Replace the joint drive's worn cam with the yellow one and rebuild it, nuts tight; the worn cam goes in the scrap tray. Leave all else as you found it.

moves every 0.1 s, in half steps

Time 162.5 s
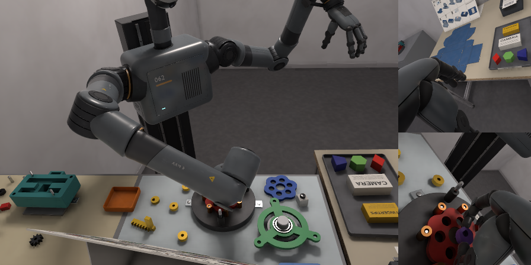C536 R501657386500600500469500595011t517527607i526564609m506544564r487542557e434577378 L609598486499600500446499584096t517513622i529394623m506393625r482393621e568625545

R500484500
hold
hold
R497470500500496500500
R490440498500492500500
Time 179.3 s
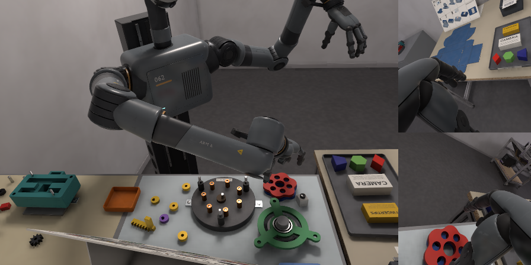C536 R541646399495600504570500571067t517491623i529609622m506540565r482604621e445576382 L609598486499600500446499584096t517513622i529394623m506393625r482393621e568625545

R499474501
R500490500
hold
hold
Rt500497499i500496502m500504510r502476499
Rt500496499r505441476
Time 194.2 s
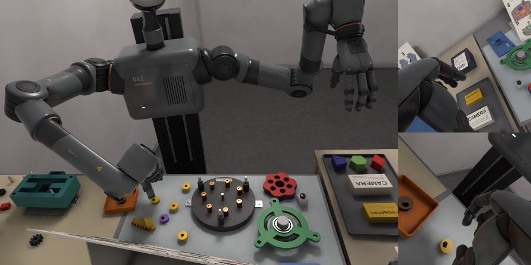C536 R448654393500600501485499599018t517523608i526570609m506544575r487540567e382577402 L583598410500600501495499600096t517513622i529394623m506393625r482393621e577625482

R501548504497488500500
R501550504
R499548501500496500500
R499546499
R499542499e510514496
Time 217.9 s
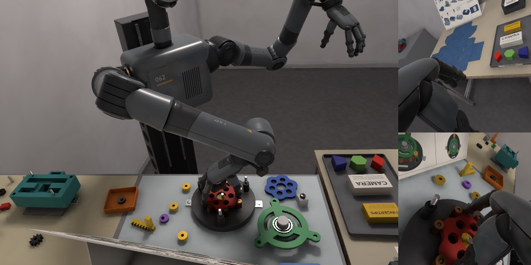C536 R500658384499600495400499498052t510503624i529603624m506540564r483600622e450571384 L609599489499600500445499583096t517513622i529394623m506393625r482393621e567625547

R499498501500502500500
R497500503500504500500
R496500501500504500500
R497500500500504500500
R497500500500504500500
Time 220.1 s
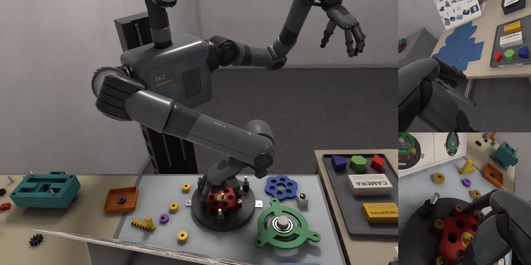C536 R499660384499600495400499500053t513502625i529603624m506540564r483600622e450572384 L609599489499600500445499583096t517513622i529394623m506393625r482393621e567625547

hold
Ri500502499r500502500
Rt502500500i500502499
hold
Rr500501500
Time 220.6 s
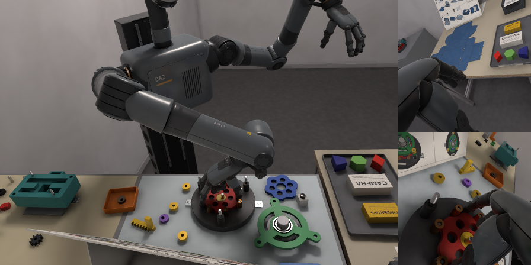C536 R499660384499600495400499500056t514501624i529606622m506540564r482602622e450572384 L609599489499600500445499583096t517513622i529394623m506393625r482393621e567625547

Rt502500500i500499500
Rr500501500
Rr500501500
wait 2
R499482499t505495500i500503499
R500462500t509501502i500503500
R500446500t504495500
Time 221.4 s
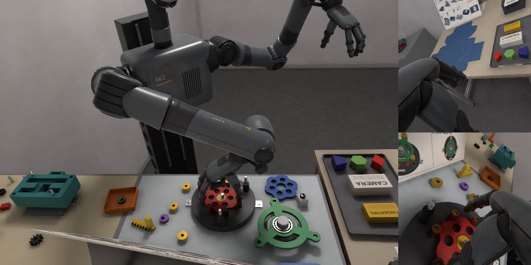C536 R499655383499600495400499500060t521498625i529608622m506540564r482604622e449570384 L609599489499600500445499583096t517513622i529394623m506393625r482393621e567625547

R499442501t499496499
R500446500t496494498i500501500r500500499
R500458500t496496499e495474510
R500476500t498497499r500501499e497482508
Re500494503
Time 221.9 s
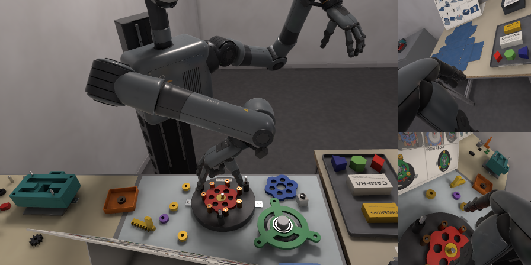C536 R499644384499600494400499500067t517492623i529609622m506540564r482604621e447563386 L609599489499600500445499583096t517513622i529394623m506393625r482393621e567625547

hold
R500500500
Rt500496499i500495502m500503511r502476500
Ri500496502r505441476
Rm500503508r504441449
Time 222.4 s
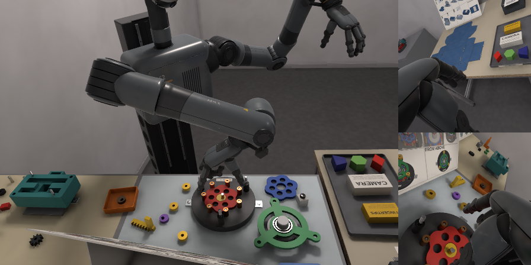C536 R499644384499600495400499500069t517488622i529605624m506543574r486558610e447563386 L609599489499600500445499583096t517513622i529394623m506393625r482393621e567625547

hold
hold
Rr500498492
Rr500500495
Rr500501496
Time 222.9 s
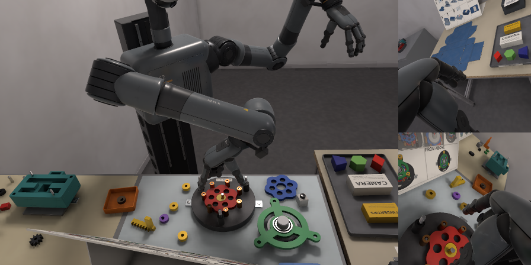C536 R499644384499600495400499500070t517487622i529604624m506544575r487539568e447563386 L609599489499600500445499583096t517513622i529394623m506393625r482393621e567625547

hold
R496498498500502500500t500502501i500497501
R480492496500512500500t500508502i499492501
R462486494501524499500t500511501i499489500
R441490489503530497500t500510501i499490499
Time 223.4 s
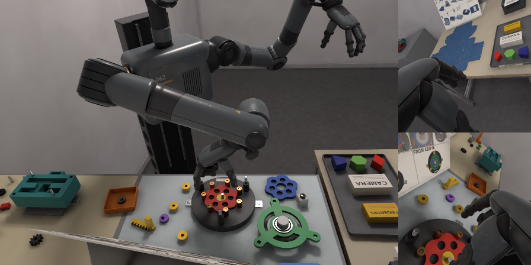C536 R494642383499600495401499512055t517497624i528593625m506544575r487540567e442562385 L609599489499600500445499583096t517513622i529394623m506393625r482393621e567625547

R424498486504532499500t499510497i499491493
R417500484504534499500t500511492i499488487
R417500484503534500500t500512486i499488486
R418500486503534500500t500511486i499490490
R418502486504534499500t500510491i500497496
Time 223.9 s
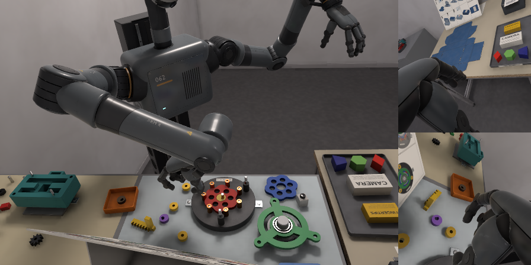C536 R472642378499600498409500542028t517515609i527575609m506544575r487540567e420562381 L609599489499600500445499583096t517513622i529394623m506393625r482393621e567625547

R418514486504534499500t500503497i500498499
R424530486503534500500t500504499i500497500e432510506
R445554488501526499500t500501500i500498500e460516501
R469570493500518500500t501504499i500496499m500500498r500500498
R486570497500510500500t500499500i500499500m500501500r500499500
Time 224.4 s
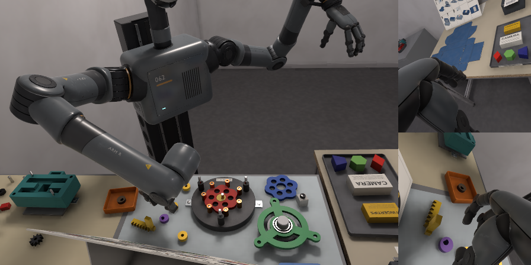C536 R457655376500600500422500563021t518520607i526572609m506544574r487540566e406566381 L609599489499600500445499583096t517513622i529394623m506393625r482393621e567625547

R496556498500506500500t500502499i500497499m500500499r500500499
R500530500t499500500i500501500m500500501r500500501
Rt500501500
hold
hold
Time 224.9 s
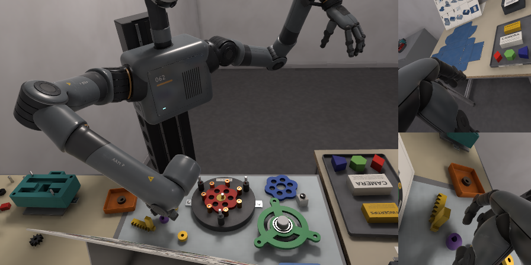C536 R457660376500600500423500564021t517521607i526572608m506544575r487540567e407569379 L609599489499600500445499583096t517513622i529394623m506393625r482393621e567625547

R500516503
R500534503
R499542501
R500536500
R500520500
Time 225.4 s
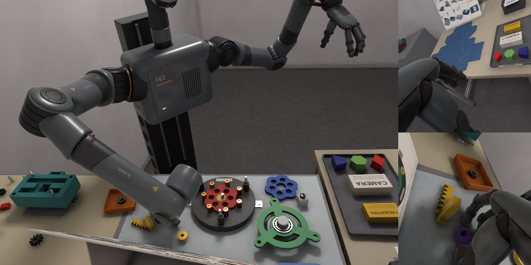C536 R457669376500600500423500564021t517521607i526572608m506544575r487540567e409573378 L609599489499600500445499583096t517513622i529394623m506393625r482393621e567625547

R500506500
hold
Ri500500501
Rt500502501i500498501
Rt500505501i500496501
Rt500504500i500495500
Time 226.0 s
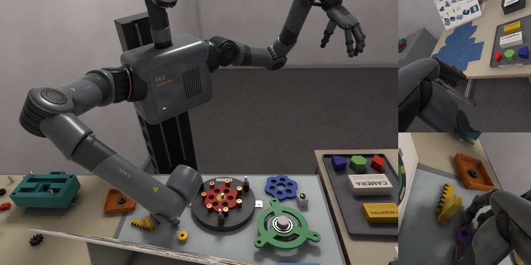C536 R457669376500600500423500564016t517524608i526569609m506544575r487540567e409573378 L609599489499600500445499583096t517513622i529394623m506393625r482393621e567625547

Rt500503500i500495500
Rt500502500i500495500
Ri500495500
Rt500498499i500499500
Rt500502498i500498498m500500499r500500499
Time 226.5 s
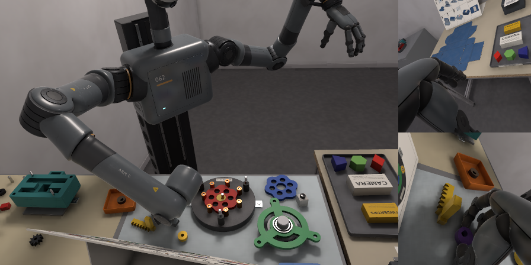C536 R457669376500600500423500564014t517524608i526565609m506544575r487540567e409573378 L609599489499600500445499583096t517513622i529394623m506393625r482393621e567625547

Rt501505498i500496498m500500497r500500497
Rt501507498i500495497
R500498500t501507499i500493498m500500497r500500497
R499488501m500500497r500500497
R499480501m500500497r500500497
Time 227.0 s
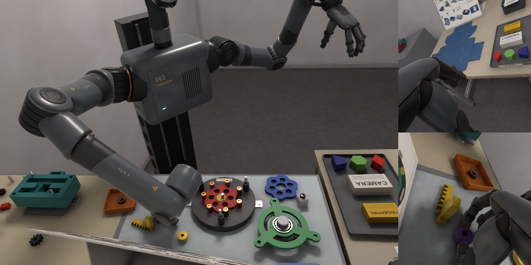C536 R457667376500600500423500564011t517526608i526564609m506544570r487540562e409573378 L609599489499600500445499583096t517513622i529394623m506393625r482393621e567625547

R500476500t501507498i499492497m500500497r500500497
R500478500m500500497r500500497
hold
R500496500m500500497r500501498
hold
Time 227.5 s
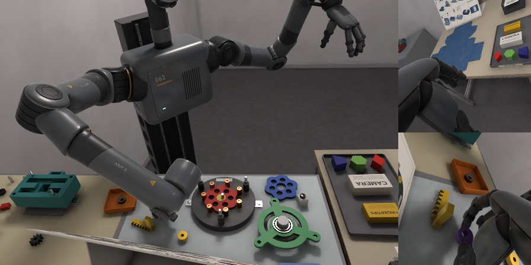C536 R457664376500600500423500564011t517527608i526564609m506544566r487541558e407571379 L609599489499600500445499583096t517513622i529394623m506393625r482393621e567625547

R500500500
R500496500m500501498r500501499
R500472500
R501442501500502500500e487472512
R507422505500508500500e487466515
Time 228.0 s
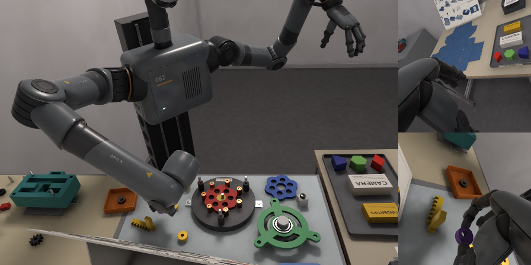C536 R457655376500600499424500565011t517527608i526564609m506545563r487542557e406568380 L609599489499600500445499583096t517513622i529394623m506393625r482393621e567625547

R518416508501512501500
R546430509501520501500
R575452513501528501500
R593478518501532501500
R601494521501536501500e573506490
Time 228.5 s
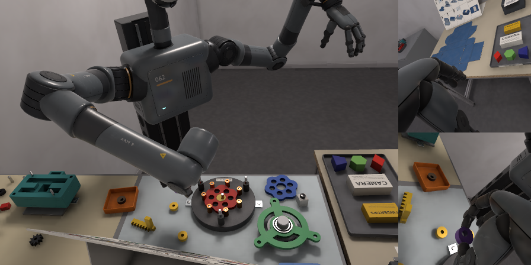C536 R474642380498600500441499581011t517527608i526564609m506545563r487542557e413564380 L609599489499600500445499583096t517513622i529394623m506393625r482393621e567625547

R604500524501538501500e572508493
R604500524501538499500e571514494
R598512521501536499500e564522495
R587526518501534499500e560526497
R556542511500526500500
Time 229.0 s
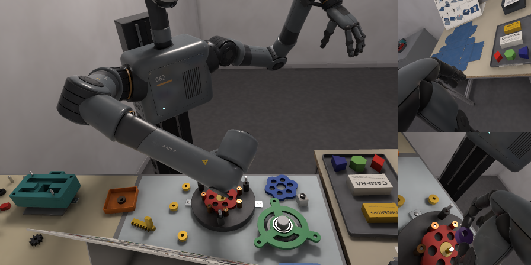C536 R499645386497600502470497596011t517527608i526564609m506545563r487542557e432569379 L609599489499600500445499583096t517513622i529394623m506393625r482393621e567625547

R525548504499516499500
R506534500
R500512500
hold
hold
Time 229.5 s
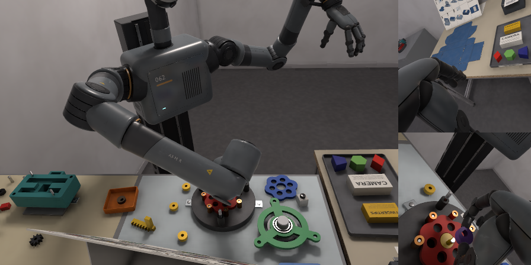C536 R501651386498600501475498597011t517527608i526564609m506545563r487542557e434572379 L609599489499600500445499583096t517513622i529394623m506393625r482393621e567625547

R500516500501494499500
R499532501503490500500
R497536500501492501500
R500530500500496500500
R500518500
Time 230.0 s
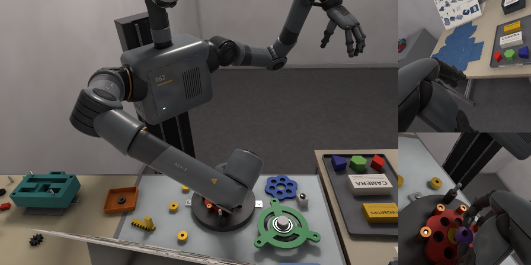C536 R501658387497600503470497595011t517527608i526564609m506545563r487542557e436576378 L609599489499600500445499583096t517513622i529394623m506393625r482393621e567625547

hold
hold
hold
R499510499500498500500
R499518499
R499514499
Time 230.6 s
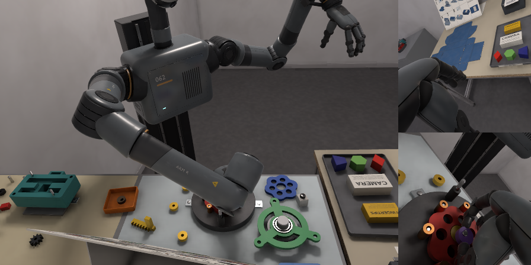C536 R501661387497600503469497595011t517527608i526564609m506545563r487542557e437578378 L609599489499600500445499583096t517513622i529394623m506393625r482393621e567625547

hold
hold
Rt502505499i499493497r500501499
Rt501502500i500498499r500501500
Rt500499500i500501500r500499500
Rt500499500i500501500r500499501
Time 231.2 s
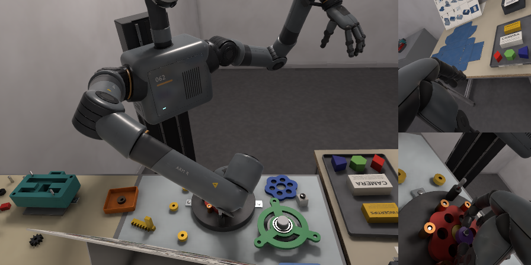C536 R501661386497600503469497595012t517526608i526565609m506545563r486543557e437578378 L609599489499600500445499583096t517513622i529394623m506393625r482393621e567625547

Rt500498500i500502500
Rt500497500i500502500
Rt500494501i501506500m500500502r500500501
Rt500495500m500499505r500499505
Rt500498499m500500506r500499505
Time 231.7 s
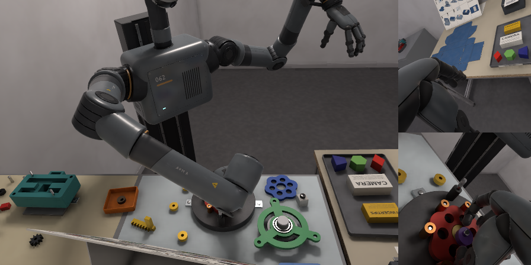C536 R501661386497600503469497595021t516520608i526571609m506545565r487541559e437578378 L609599489499600500445499583096t517513622i529394623m506393625r482393621e567625547

Rt501500499m500500506r500499506
Rm500500506r500499505
Rm500499505
Rr500500502
hold
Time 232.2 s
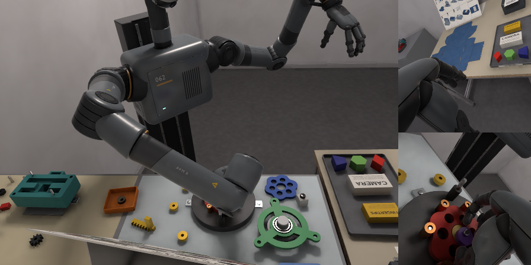C536 R501661386498600503469497595021t517520607i526572609m506544574r487540566e437578378 L609599489499600500445499583096t517513622i529394623m506393625r482393621e567625547

R500498500
R500480500
R500460500
R499448501
R499444501
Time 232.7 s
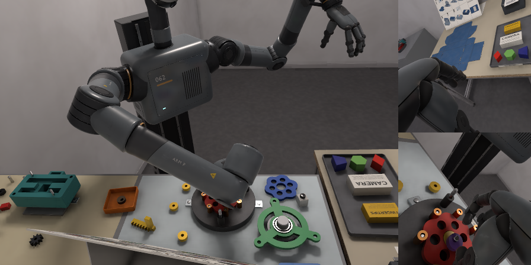C536 R501652386498600502469497595021t517520607i526572609m506544574r487540567e435574378 L609599489499600500445499583096t517513622i529394623m506393625r482393621e567625547

R499442501
R500448500e494472508
R500468500
hold
hold
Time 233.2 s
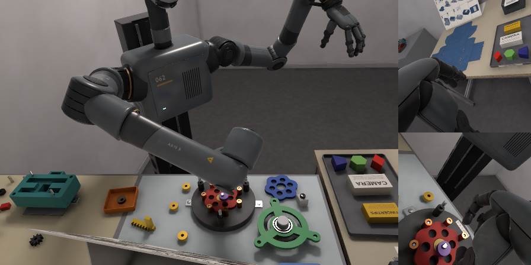C536 R501643386498600502469497595021t517520607i526572609m506544574r487540567e434569380 L609599489499600500445499583096t517513622i529394623m506393625r482393621e567625547

hold
R500494500
R500488500
hold
hold
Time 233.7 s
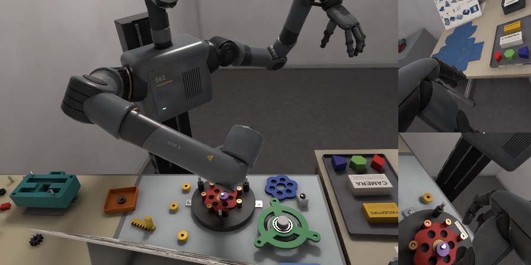C536 R501642386497600503469497595021t517520607i526572609m506544574r487540567e434569380 L609599489499600500445499583096t517513622i529394623m506393625r482393621e567625547

R500500500
hold
Rt502496507i499492503m500496493r500496503
Rt503494510m500498492r500501508
Rt502493509i499497503m500498492r500503510
Rt500492507i500503504r500503510
Rt499492505i500505504m500499498r500504510
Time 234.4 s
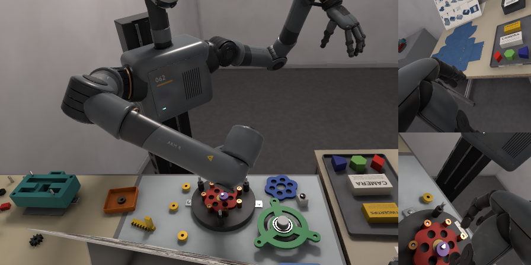C536 R501642386497600502469497595025t519512618i526568614m506541566r487541577e434569380 L609599489499600500445499583096t517513622i529394623m506393625r482393621e567625547

Rt499492504i500504503r500505510
Rt499492503i500505503r500506510
Rt499493502i500504503r500507510
Rt499493502i500504503r499508509
Rt499492501i500504503r499509509
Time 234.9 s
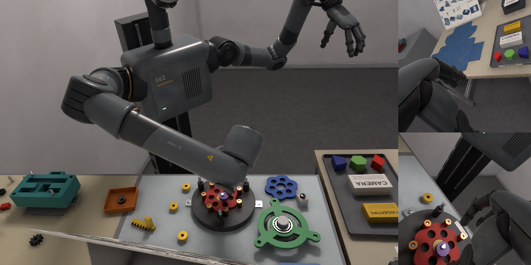C536 R501642386497600502469497595041t518500624i526575620m506540565r487550593e434569380 L609599489499600500445499583096t517513622i529394623m506393625r482393621e567625547

Rt499492500i500505503r499510508
Rt500494499i501505502r499511508
Ri500506502r499512507
R503500500500502500500i500506502r499513506
R521498505500516500500i500505502r499512505
